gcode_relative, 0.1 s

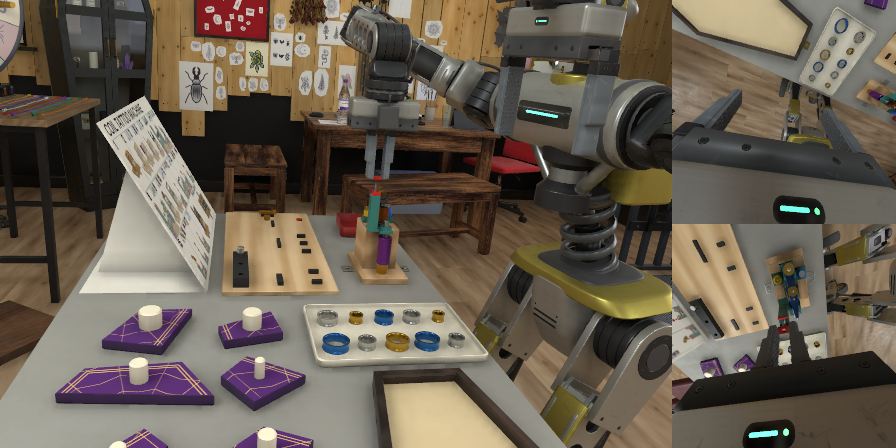R 332 -121 194, 0 0 -100, -98 21 0, 15. L 328 252 319, 0 0 -100, 0 -100 0, 110. Base. Camera 728 706 383, -35 -89 -30, -94 35 7

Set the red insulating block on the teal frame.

T1 G91 G1 X0.4 Y-0.2 Z-2.4 A0.0 B0.0 C0.0 S0.0
